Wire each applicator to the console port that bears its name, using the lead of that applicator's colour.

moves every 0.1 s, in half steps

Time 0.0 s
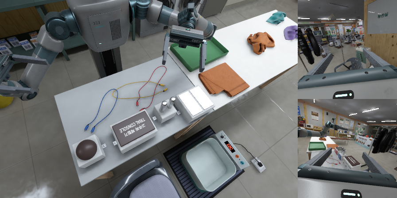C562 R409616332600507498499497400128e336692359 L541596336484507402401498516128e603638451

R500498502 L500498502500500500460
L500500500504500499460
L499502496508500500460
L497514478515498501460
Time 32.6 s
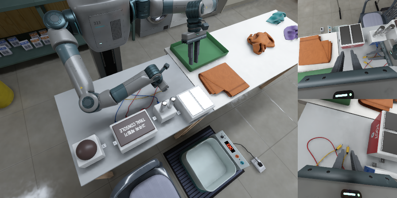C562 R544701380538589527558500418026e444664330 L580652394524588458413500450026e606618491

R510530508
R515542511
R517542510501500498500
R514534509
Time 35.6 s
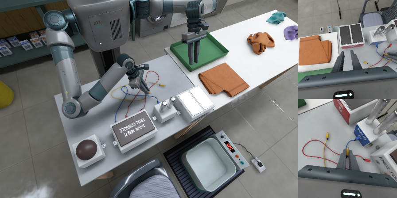C562 R514694365547588490479500402012e424669324 L580652394524588458413500451026e606618491

R393512431498550500500e408480468
R402518425500550500500e409470470
R416524421500550500500e414476475
R437528418500550502500
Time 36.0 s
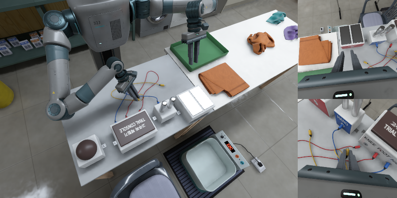C562 R499697353542588478453500412012e409666319 L579652394524588458413500451026e606618491

R462528419500548502500e462498495
R486526425500548500500e491488496
R503518436498550500500e514472489
R511510452498550499500e537462489
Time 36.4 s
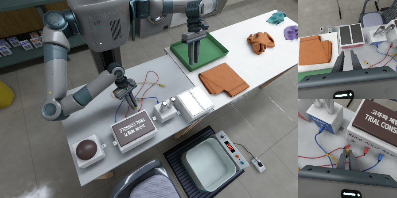C562 R497702341534588467431500428012e405664318 L580652394524588458413500450026e606618491

R511504467500550500500e547460491
R508500480500546500500e552460494
R504498489500538500500e544468496
R501498494500526500500e533478498
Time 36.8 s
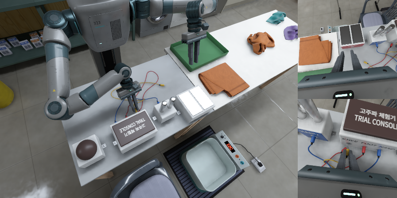C562 R499702337526588461417500445012e413657317 L580652394524588458413500450026e606618491

hold
hold
hold
hold
R503500495498502499500e501492498
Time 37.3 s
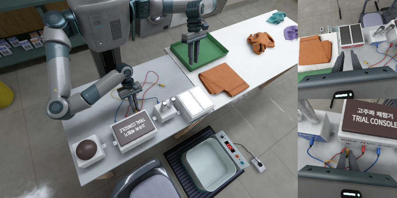C562 R499702337523588459413500450012e415656317 L580652394524588458413500450026e606618491

R506500490e503482495
R509500486e500474492
R508498484500500498500e498472492
R508498482e496476493
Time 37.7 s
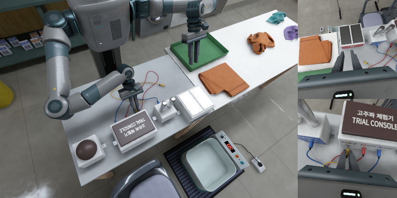C562 R500702335524588458413500451012e415653316 L580652394524588458413500450026e606618491

R509498477
R513498470
R518498465 L498496500
R517498467
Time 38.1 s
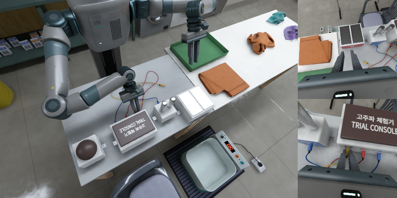C562 R502702332523589460413500450012e414650315 L579652394524588458413500450026e606618491

R513498476
R505498488
R498498500
R497498505
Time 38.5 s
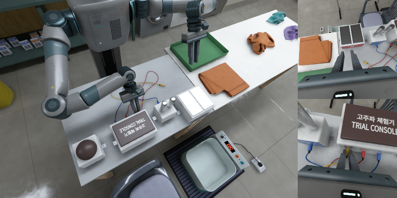C562 R502702332523589460413500451012e414650315 L580652394524588458413500450026e606618491

hold
hold
hold
hold
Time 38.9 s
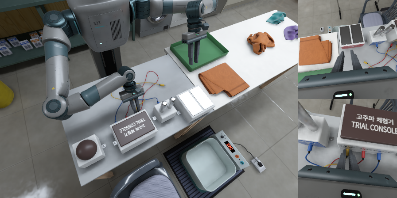C562 R502702332524588458413500451012e415651315 L580652394524588458413500450026e606618491

hold
R499498502500500498514
hold
R496498501
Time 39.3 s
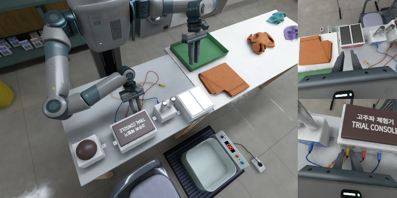C562 R502702332524588458413500451026e415651315 L580652394524588458413500450026e606618491

hold
R496496501500496500500
R497492503500488500500
R495478515500478500500
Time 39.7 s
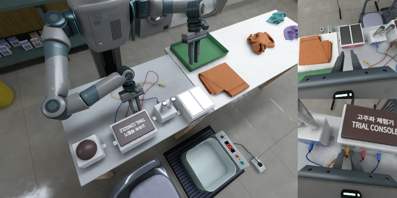C562 R502702332525588459415500448026e414651315 L580652394524588458413500450026e606618491

R496458536500468500500
R505442565500464500500
R522436591500462500500e543460500
R541444612500460502500e574466509
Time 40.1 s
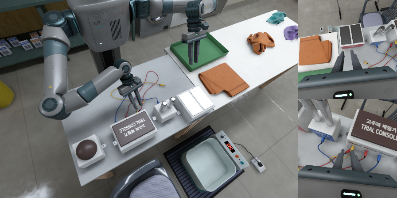C562 R503693342533587465426500433026e414646314 L580652394524588458413500450026e606618491

R556456622499460502500e594470515
R565472626500460502500e605482527
R571484627500460500500e606490532
R575492626500458500500
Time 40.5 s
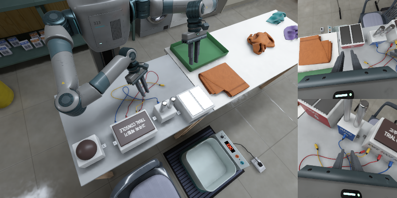C562 R513689360538588471441499420026e431642317 L580652394524588458413500450026e606618491

R578502623500458500500
R580510621500458500500
R583520618502460500500
R579532609502460500500
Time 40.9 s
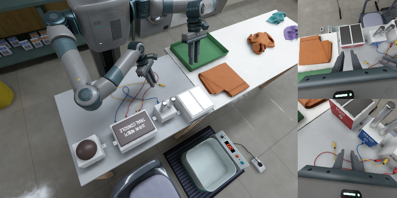C562 R528691381544588482463499407026e447643325 L580652394524588458413500450026e606618491

R572544594502460500500
R558548571500460500500
R542548546500460498500e511518512
R524538525500462498500e491510496
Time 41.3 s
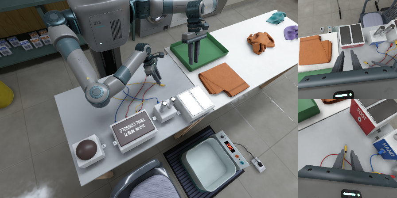C562 R537698392546588490481499402026e455647331 L580652394524588458413500450026e606618491

R511524510501468498500e481506490
R503512503502478500500
hold
R498500500500494500500
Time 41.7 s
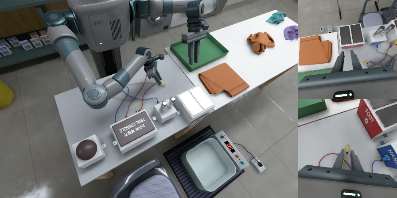C562 R538701393547588497496499400026e453648330 L580652394524588458413500450026e606618491

hold
R498498500
hold
R498502500
R506516499
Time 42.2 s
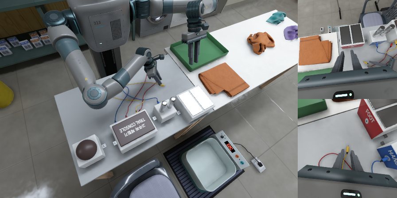C562 R538702393547588498497499400026e453648329 L580652394524588458413500450026e606618491

R514530499
R520540497502500500500
R520542499
R516534498
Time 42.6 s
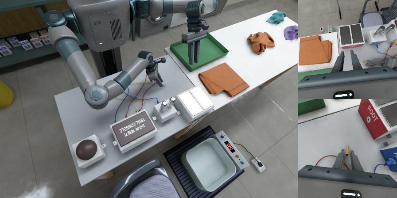C562 R542708392547588499497500400026e453651331 L580652394524588458413500450026e606618491

R510526500500500500500
hold
R502506501
hold
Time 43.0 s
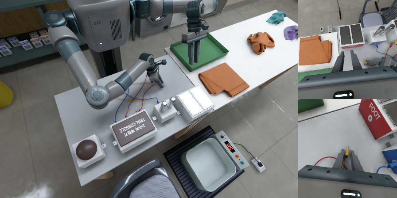C562 R543711392547588498497500400026e453654332 L580652394524588458413500450026e606618491

hold
hold
R498496500500500500474
hold
hold
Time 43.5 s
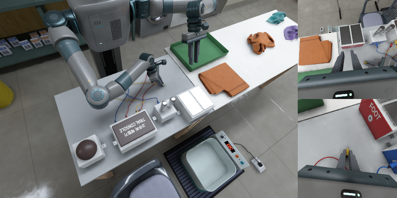C562 R543711392547588498497500400012e453654332 L580652394524588458413500450026e606618491

hold
hold
R496494501500506500500
R494486499500510500500
R479466491500516500500
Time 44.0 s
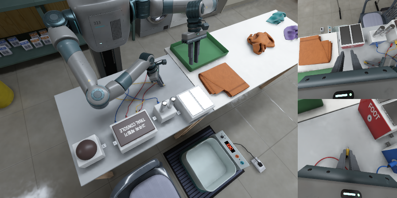C562 R543710392547588498494500400012e454653332 L580652394524588458413500450026e606618491

R461446476500520498500
R431438453500524500500
R408440433500524500500e433466450
R390452419500524500500e408470442
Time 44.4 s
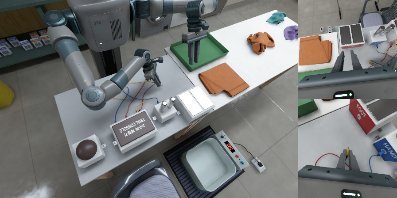C562 R535702386547588492483500401012e449650328 L580652394524588458413500451026e606618491

R385462412500524500500e394474441
R382470409500524500500e385482447
R381478405499524502500e375482447
R380484403499524502500e368486455
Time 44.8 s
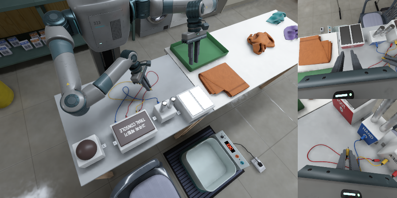C562 R517696372546588486470501405012e431646318 L580652394524588458413500451026e606618491

R380488403500526502500e361486461
R380490403500526502500e355488469
R382492402500524500500e348484476
R382494402500524500500
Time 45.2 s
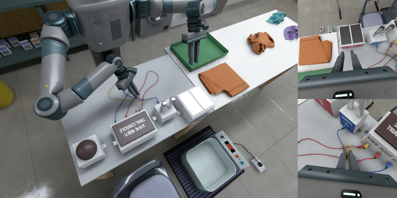C562 R498695356543588480457500410012e408644313 L580652394524588458413500451026e606618491

R382496402500524500500
R384498400500524500500
R384500400498524500500e341484515
R384502400498526500500
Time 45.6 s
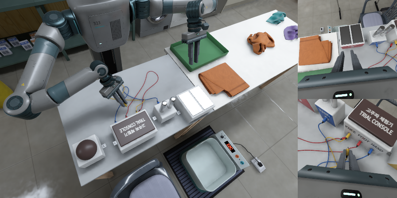C562 R480694340540588475446501416012e381642312 L580652394524588458413500451026e606618491

R382502402498526500500
R382504402500524502500
R380506403500524502500e355480549
R381510405500524500500e361476555
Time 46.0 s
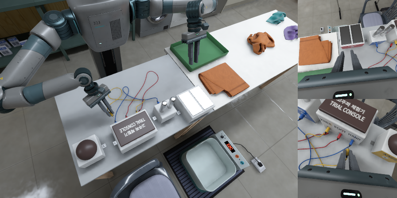C562 R461695325536588470435500424012e357640318 L580652394524588458413500451026e606618491

R381512405498526500500
R380514409498526500500
R379518414498524500500
R385522424500524500500
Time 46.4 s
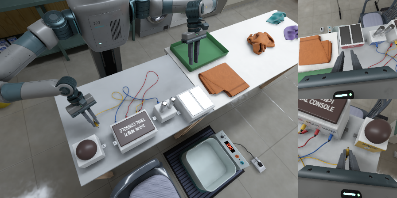C562 R443698310531588465425500434012e337636328 L579652394524588458413500451026e606618491

R398524436500524500500
R428522449500524500500
R461518458498524500500
R485512471498522500500
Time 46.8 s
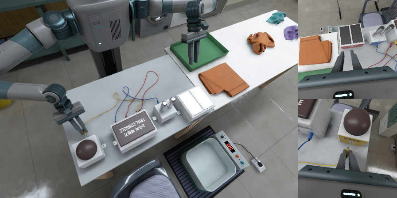C562 R429701300527588461417501444012e327636335 L579652394524588458413500450026e606618491

R498506482498518500500
hold
hold
hold
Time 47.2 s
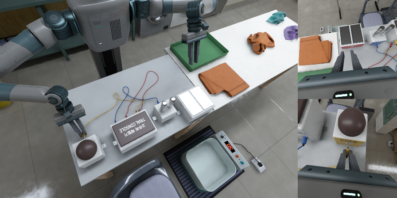C562 R429702298523588459413500451012e329637334 L579652394524588458413500450026e606618491

hold
hold
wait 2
R500498502502500500500
hold
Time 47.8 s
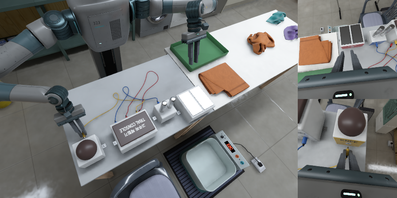C562 R429702298523588459413500451012e329637334 L579652394524588458413500450026e606618491

hold
R500498502
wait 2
R503500495498500500500
R506500490
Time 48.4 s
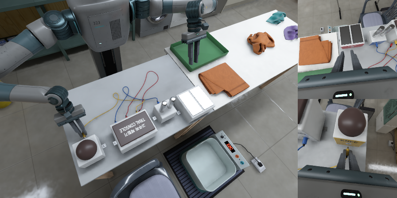C562 R429702298523588459413500451012e330637334 L579652394524588458413500450026e606618491

R509500486
R508498484498500499500e510494491
R510498481e512498491
R511498479e518496488
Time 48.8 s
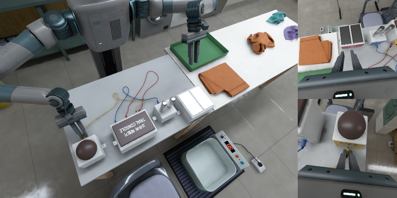C562 R431703295524588458413500451012e331636332 L579652394524588458413500450026e606618491

R518498471e521502485
R521498466
R519498469
R513498476
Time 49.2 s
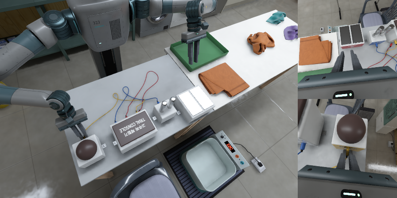C562 R432703292523589460413500451012e334636330 L579652394524588458413500451026e606618491

R505498488
R499498502
R497498505
hold
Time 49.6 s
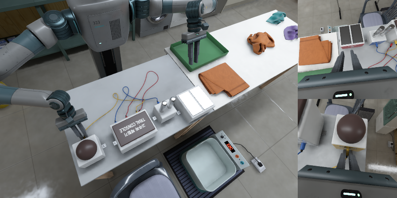C562 R432703292523589460413500451012e333637331 L579652394524588458413500450026e606618491

hold
hold
R500498502
hold
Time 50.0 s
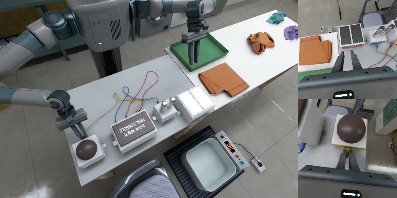C562 R432703292523588458413500451012e333637331 L579652394524588458413500450026e606618491

R500498502500498500514 L498500500500502500493
L494502499500506500500
R499494504 L479508491500512500500
R496486507 L457518475500516498500
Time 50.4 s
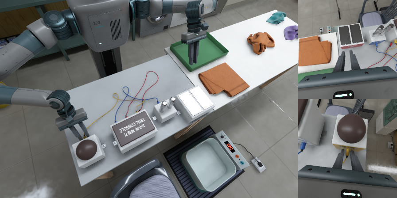C562 R432703293524588459413500450026e333637331 L579652393523588458412500453019e606618491

R488462519 L430528457498520499500
R479428534 L408540440498520500500
R470396548 L391546431498522500500
R467376559 L386550428500522500500e497512365
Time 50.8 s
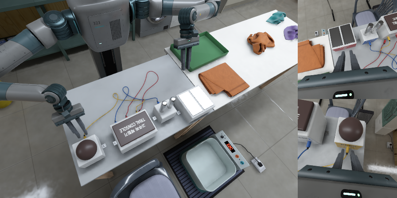C562 R430694297524588458413500450026e329633333 L566658385518587455407500462019e607620478

R468376557 L384552429500522500500
R472388548 L384552427500520500500
R480416536 L384554427498520500500
R489446521 L386556426498522500500
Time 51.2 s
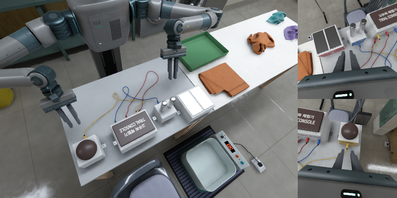C562 R425676305524588458413500450026e325627336 L548667373513587453404500473019e605622456

R495470512500500500500 L386558426498522500500
L388558428498522500500
L388562428498522500500
L390564427498522500500
